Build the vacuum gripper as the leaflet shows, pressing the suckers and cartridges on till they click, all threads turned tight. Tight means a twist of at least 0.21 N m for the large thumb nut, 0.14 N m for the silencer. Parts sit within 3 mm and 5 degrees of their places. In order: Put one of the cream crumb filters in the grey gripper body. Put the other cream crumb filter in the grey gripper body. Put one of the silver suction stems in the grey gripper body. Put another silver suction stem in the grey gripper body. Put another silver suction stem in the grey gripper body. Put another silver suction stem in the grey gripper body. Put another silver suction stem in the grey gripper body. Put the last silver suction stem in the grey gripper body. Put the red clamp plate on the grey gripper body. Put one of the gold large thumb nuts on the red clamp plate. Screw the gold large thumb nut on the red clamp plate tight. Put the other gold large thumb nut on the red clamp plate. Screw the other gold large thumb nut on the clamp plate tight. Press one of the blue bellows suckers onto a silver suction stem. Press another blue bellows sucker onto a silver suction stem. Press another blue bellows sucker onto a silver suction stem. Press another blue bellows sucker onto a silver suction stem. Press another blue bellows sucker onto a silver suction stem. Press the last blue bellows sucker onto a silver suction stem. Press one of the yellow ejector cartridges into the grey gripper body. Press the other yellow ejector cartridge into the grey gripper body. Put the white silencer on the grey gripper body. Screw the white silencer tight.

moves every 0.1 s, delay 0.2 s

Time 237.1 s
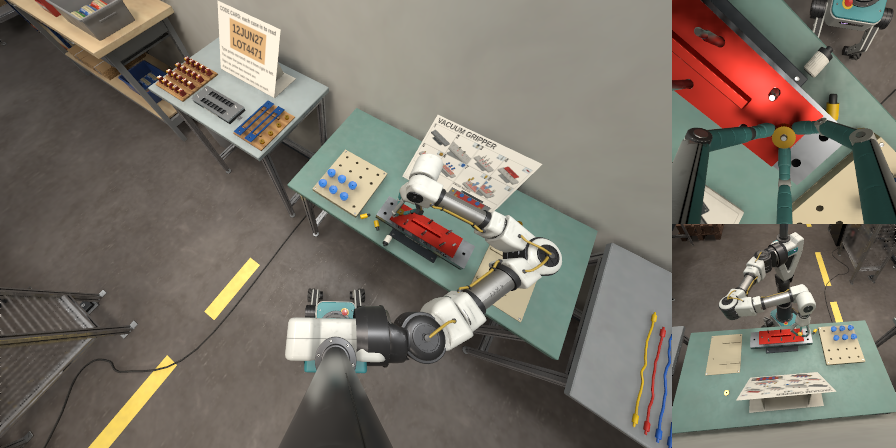C569 R567712348500600500409500541022t500482699i517507699m487509699e632651285

R498498500500525500500i475493491m520485491e502497497
R498498500500525500500t500518494i474494491m518484491
R497498500500524500500t500517495i473496491m517482491
R497498501500523500500m516480491
R497498501501520500500i472499491m515479491
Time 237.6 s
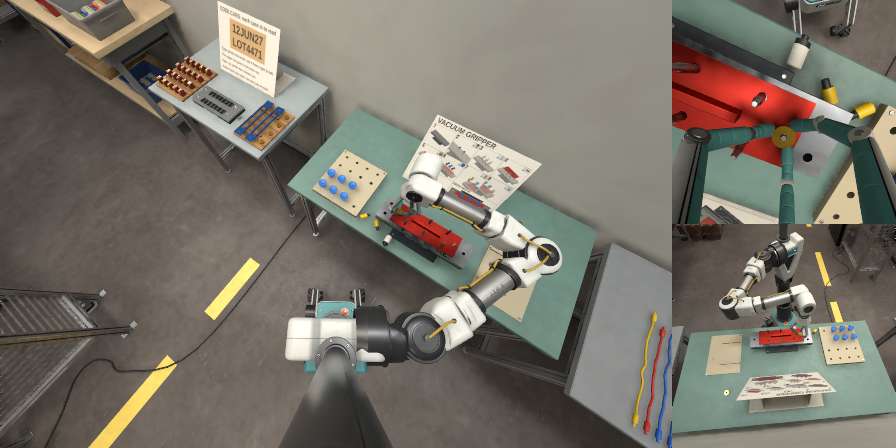C569 R567712348500600500427500569021t500482698i518504699m490511699e632650286

R498498501501516500500t500518494i472500491m514478491
R499498501501511500500i474502492m514476491
hold
Ri474504492m513474491
Ri473505492m512473490
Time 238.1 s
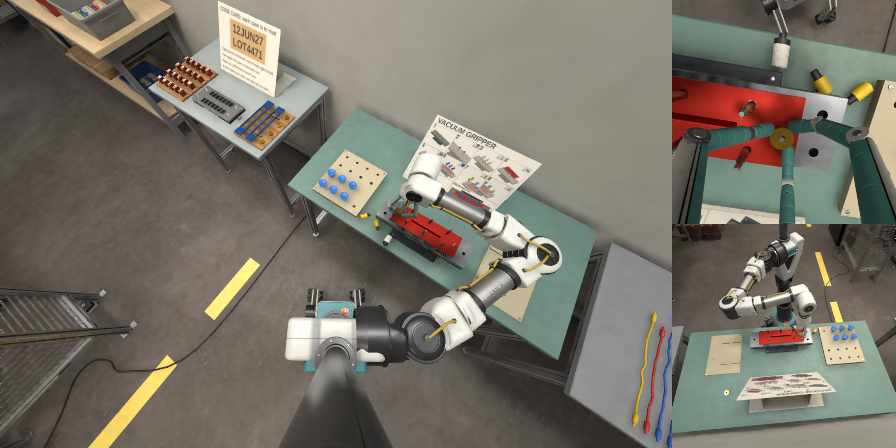C569 R566712348500600500445500583021t500481699i516502698m489512699e632650286

Ri473506492m512472490
hold
Ri494488497
Ri499482497m512477492
Rt500509497i502495500m510498497
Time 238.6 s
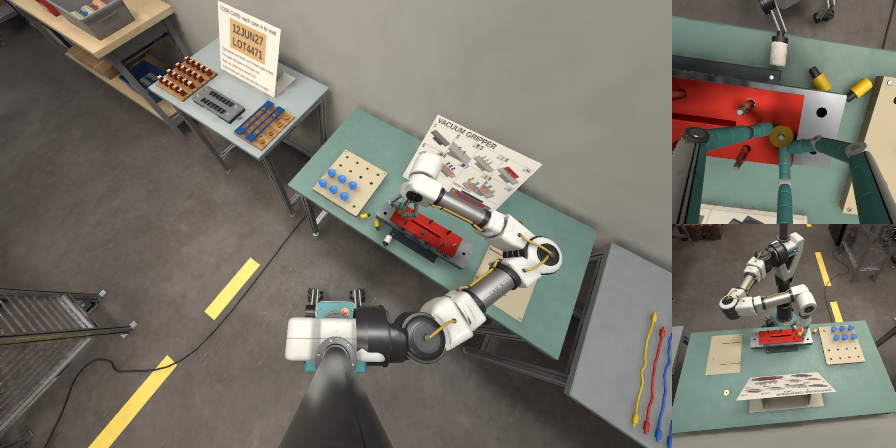C569 R567712349500600500446500584020t500480699i492512692m486504698e632650286

Rt500498500i503502501m500519504
Rt500497500i503503501m498521504
Rt500496500i504503501m498519503
Rt500497500i505503501m501509500
Rt500497500i504502501m499504500
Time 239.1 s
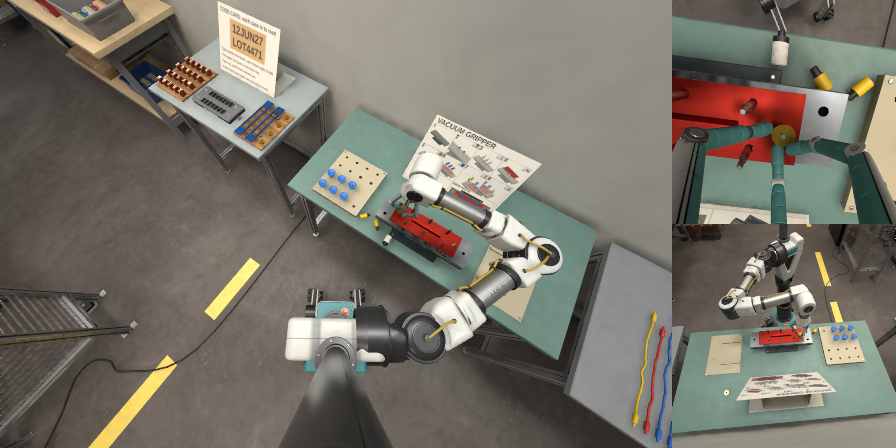C569 R567712349500600500446500584022t500478699i493513693m485505698e632650286

Rt500497500i504502500m498503500
Rt500498500i505501501m497502500
R500499498t500500501i515500504m496502501
R501499497t500502501i517498505m496501501
R501499496500489500500i516497504m497501501
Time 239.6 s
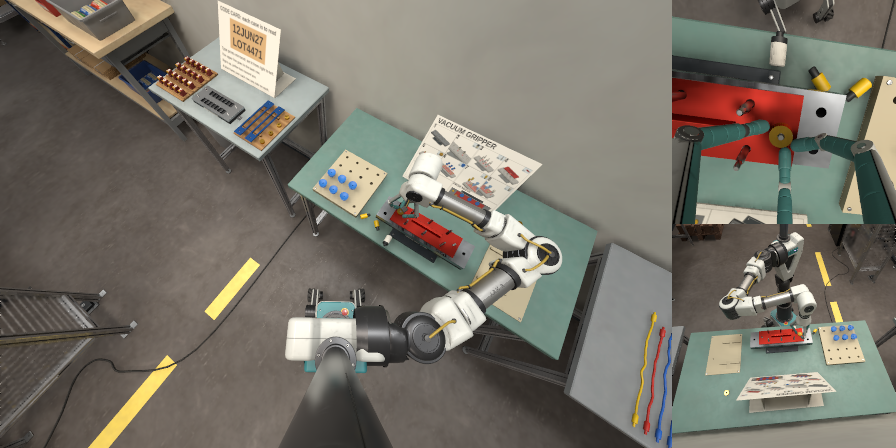C569 R566712349500600500446500584029t500473699i500516694m483511698e632650286

R500499497500470500500i509497502
R500499498500451500500i505498501
R499498499500440500500i503499501m499500500e501502499
R499498499500447500500
R499498499500465500500
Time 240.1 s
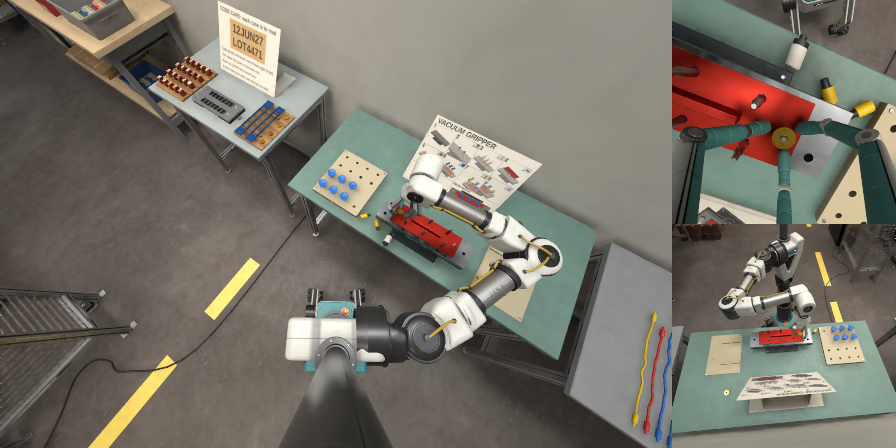C569 R567712348500600500421500561034t500475700i519512699m480512699e633651285

hold
hold
hold
hold
hold
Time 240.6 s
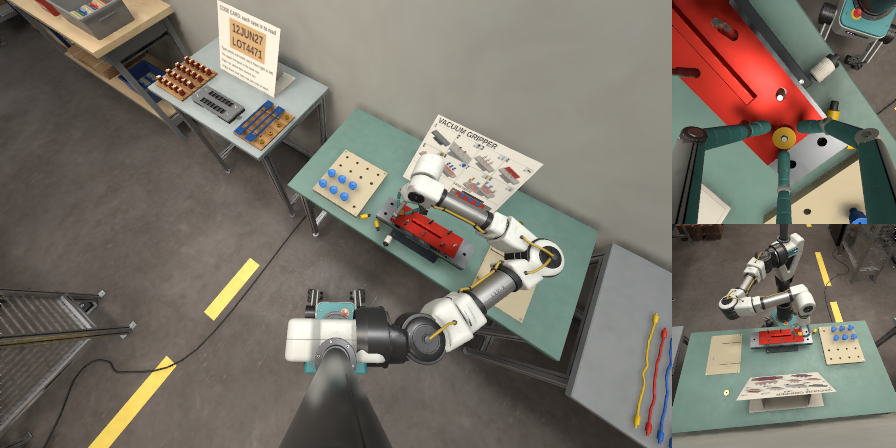C569 R567711347500600500404500526035t500475700i521512700m479512699e633650284

Rt500503500i498498500m502499500
Rt500505500i496497500m504498500
Rt500505500
Rt500505500i496498500m504498500
Rt500501500i499500500m500500501
Rt500505498i492496497m506496498
Rt500508497i488493496m510494496
hold
Rt500509497i487492495m511494496
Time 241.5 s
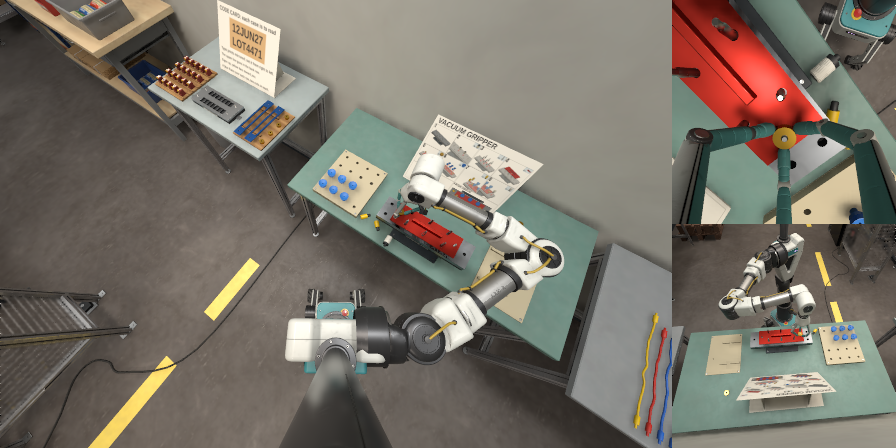C569 R567711347500600500404500526024t500482699i516509699m484509699e633650284

R499498499500503500500t500511496i484491494m514493495
R499498500500506500500t500512496i483490494m515493495
R499498500500511500500
R498498500500516500500m515492495
R498498499501520500500m514492495
R498498499501522500500
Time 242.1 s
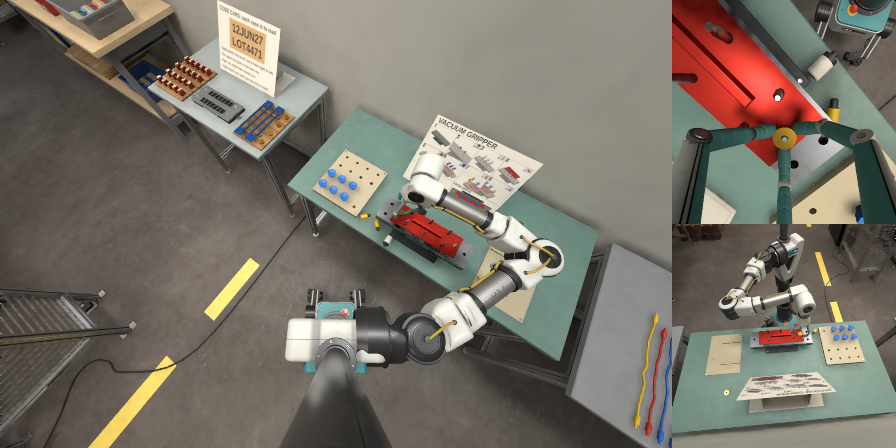C569 R567711347500600499406500534022t500483698i516509699m485509699e633650284

R499498499500524500500i482493494m512490495e502497496
R499498499500524500500
R498498499500525500500t500513496i478494492m513486494
R498499499500524499500t500515495i475494491m514484493
R498498499500523499500t500517494i472495490m515481492
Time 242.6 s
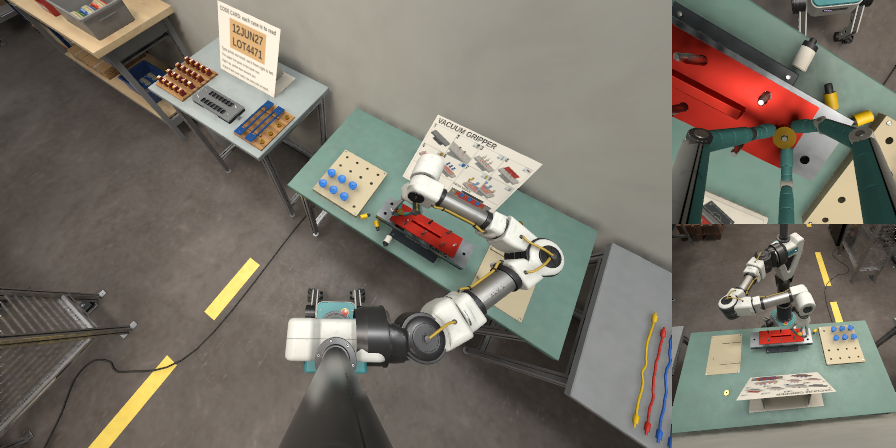C569 R567712348499600500421500561022t500483698i518505699m488511699e633650285

R498498499500521500500i472496490
R499498500500518500500i471498490m513478491
R500498500500514500500i474500491m514476491
Ri474502492m514475491
Rm513473490
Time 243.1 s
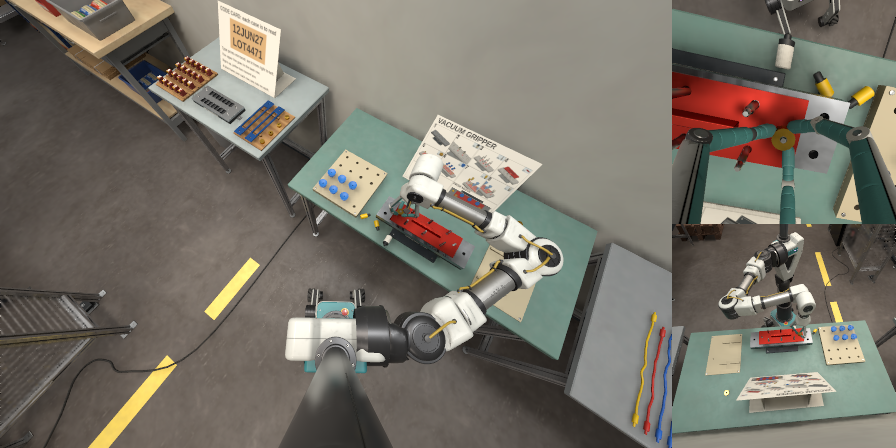C569 R567712348500600500442500581021t500483698i516502698m488513699e633650285

Ri473504491m512472490
hold
Ri473505491m512471490
hold
Rt500509497i488499497m509489496
Rt500501500i500499500m501500500
Rt500499500i501500500m499500500
Rt500498500i501501500m497500500
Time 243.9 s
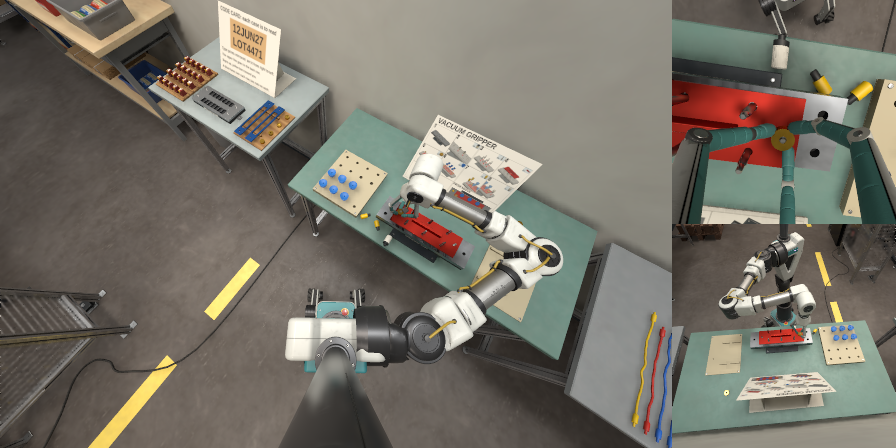C569 R567712348500600500446500584021t500482698i515503698m488514699e633650285

R500499500t500498500i500502500m497500500
Rt500498500i500502500m497501500
Rt500498500i500503499
Rt500499500
hold
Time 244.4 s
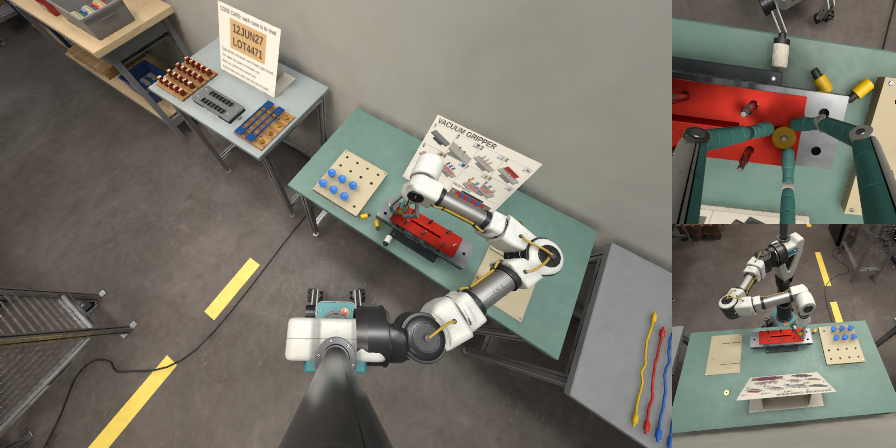C569 R567712348500600500446500584029t500479699i520504699m485515699e633650285

hold
R499498499500489500500
R499498499500470500500
R499499499500451500500
R499499499501440500500i499499500e501500498
R498499499501447500500
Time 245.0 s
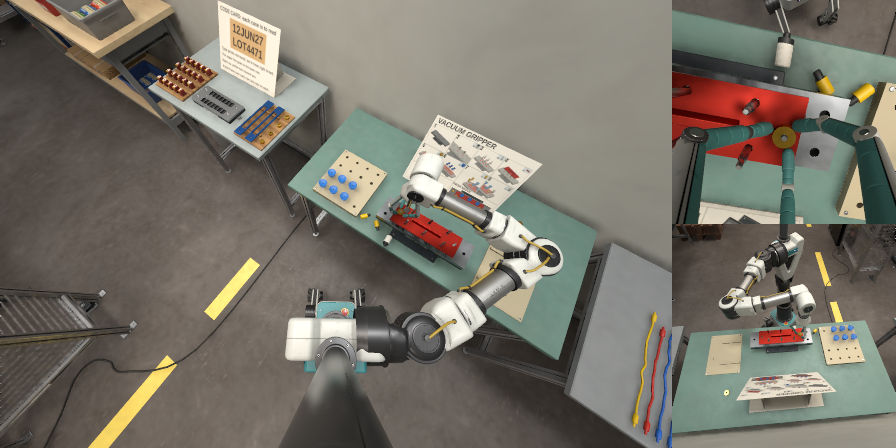C569 R567712348500600500437500578030t500478699i520507698m484515699e633651285

R499498499500465500500
Ri499498500
hold
hold
hold
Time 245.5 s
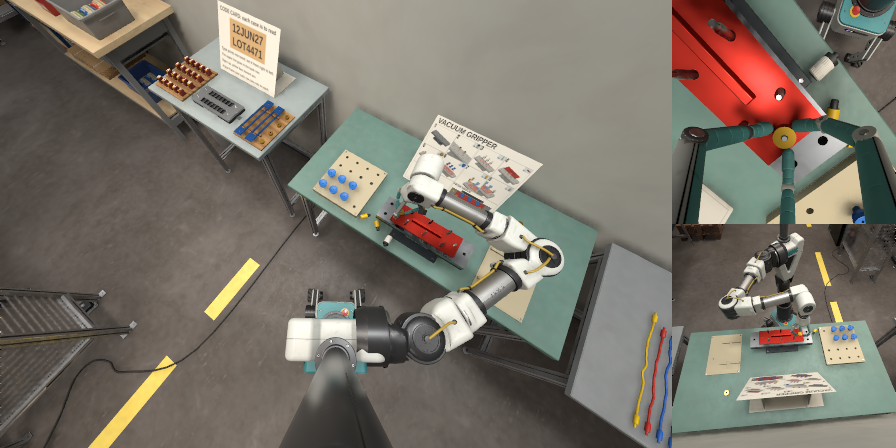C569 R567711348500600500404500528030t500478699i519506698m484515699e633650285

Rt500500501i497504501m499495501
Rt500503501i495503501m501493501
Ri500505501
Rt500505500m504496500
Rt500504499i493497498m506496498
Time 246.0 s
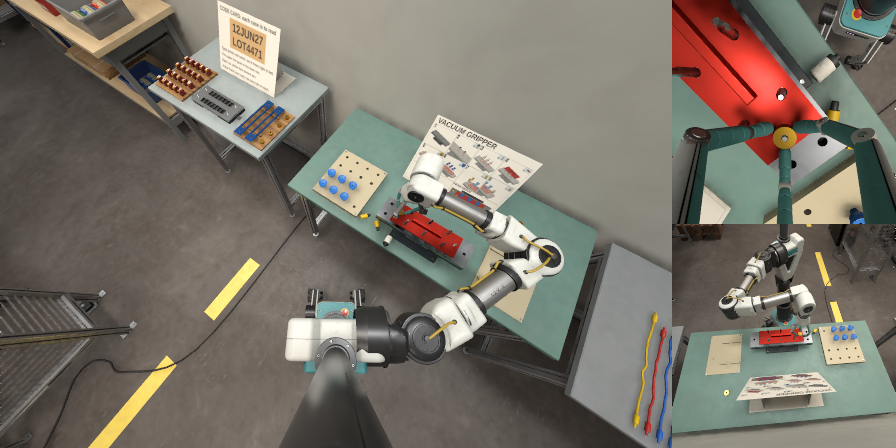C569 R567711347500600499404500526027t500480699i518509700m483510700e633650285

Rt500511496i483491495m515491494
Rt500512496i482490494m517490493
R498499499501503500500t500515494i480488492m520489491
R498499499501506500500t500517494i477486491m523487490
R498498498500510500500t500518493i475485489m524487489
R498498498500514500500
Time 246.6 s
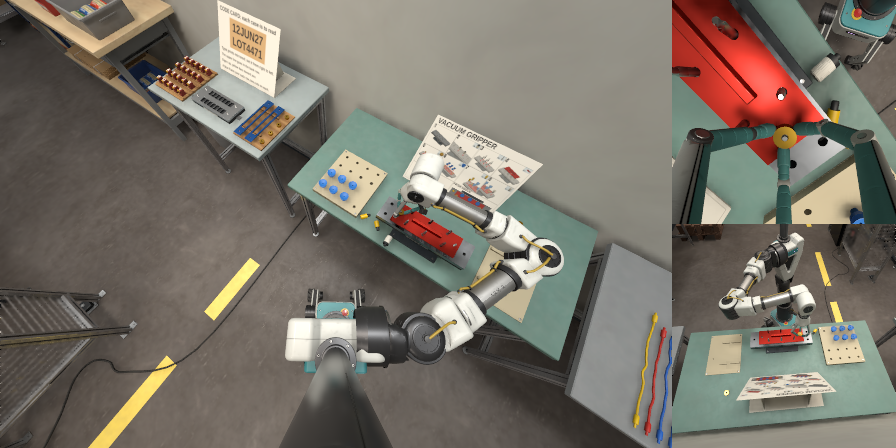C569 R567711348500600500404500527022t500483699i516510699m486508699e633650285

R498498498500518500500t500520493i473484489m525485489
R498498498500521500500t500522492i470483487m528483487
R499498499500521500500t500521493i472486488m525483488
R499498499500519500500t500522492i469486487m527481487
R498498499500515500500t500525490i465486484m529477484
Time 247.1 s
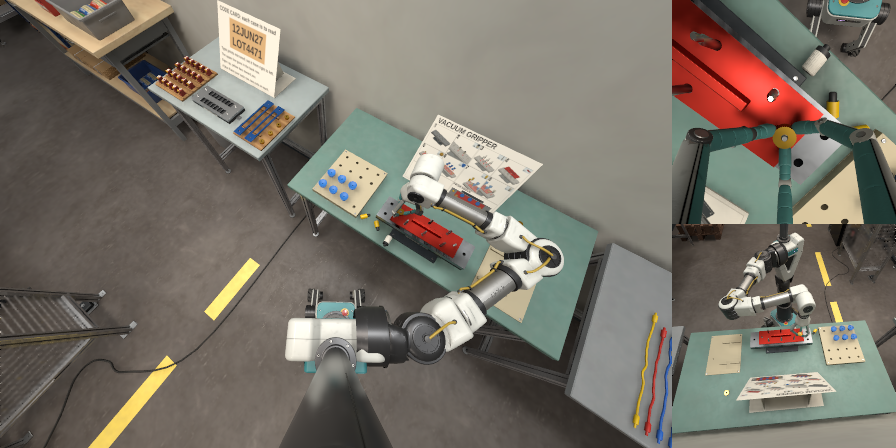C569 R567711347500600500411500545021t500483698i517507699m487509699e633650285

R498498499500511500500t500526489i463486483m530475483
R498498499500507500500t500526490i462487483m529474483
Ri461488483m528473483
Ri461489483m527471483
hold
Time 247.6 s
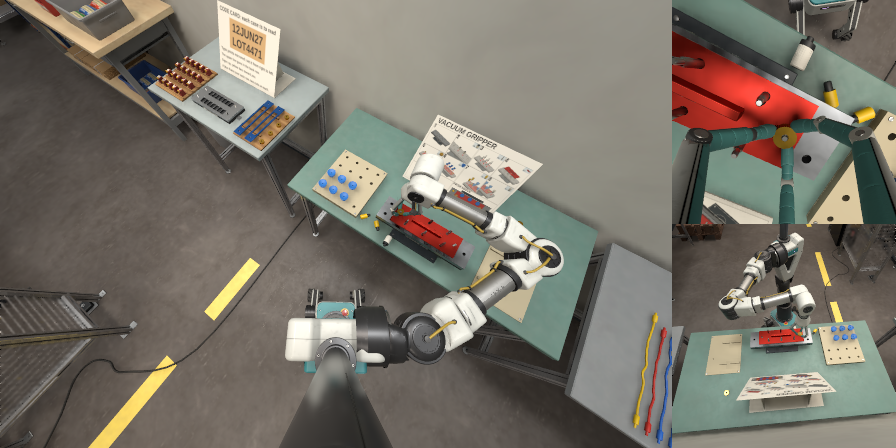C569 R567712347500600500422500562021t500484698i518505699m489511699e632650285

R498498499t500525490i460490483m527470483
hold
R498498499500502500500i460491483m526469483
R498498499500505500500
R498498499500509500500i459493483m526468483
R498498499500514500500
R498498499500517499500i459494483m525466482
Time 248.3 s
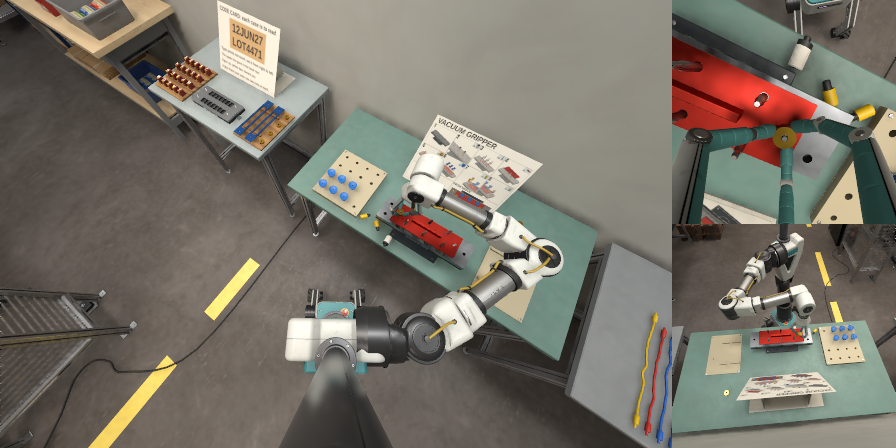C569 R567712347500600500424500565021t500484698i517505699m488511699e632650285

R498498499500519499500
R498498499500518500500
R498498499501515500500i459495483m525466482e503497495
R498498499501511500500
hold
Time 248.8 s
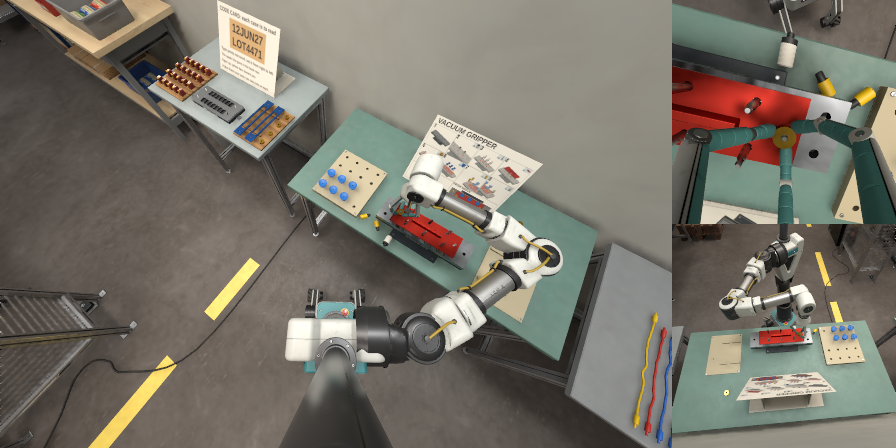C569 R567712347500600500440500580021t500483698i517505699m488510699e632650285

R498498499500504500500i458496483m524465482
hold
Ri458497483m524464482
hold
Rt500519493i471491488m523477487
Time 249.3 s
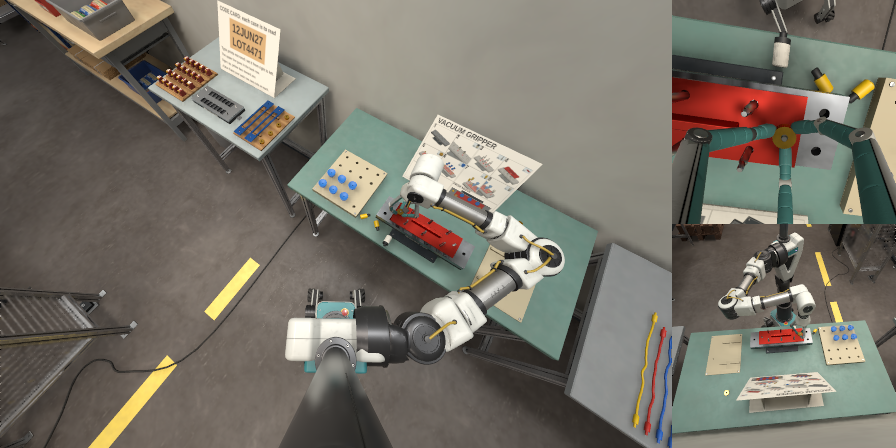C569 R567712348500600500445500584021t500483698i517506699m487509699e632650285

Rt500507498i489498497m507491497
Rt500499500i501499500m500501500
Ri501501500m499501500
Rt500499500i501501500m498501500
Rt500499500i501501500
R499497499i501501500
R499492499
